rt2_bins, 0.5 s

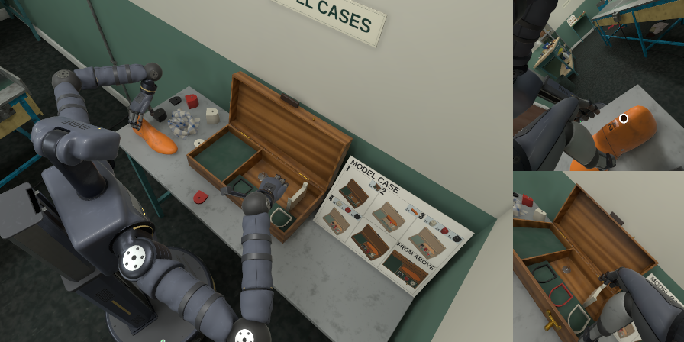R 480 -220 211, 15 9 -98, 85 49 17, 96, tips 15 -12 123, 21 106 124, 4 106 125, -13 107 122, -28 104 102. L 331 467 108, 0 0 -100, 97 22 0, 79, tips 15 0 124, 21 -94 126, 4 -94 125, -12 -95 122, -28 -97 106. Base. Camera 114 -636 1122, 36 47 -81, 80 -60 0

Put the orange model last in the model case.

0 128 128 128 128 128 128 0 128 128 128 128 128 128 128 128 128 128 128 128 128 128 128 128 128 89 128 128 128 80 128 125 128 128 130 128 128 129 128 128 129 128 128 131 129 128 128 128
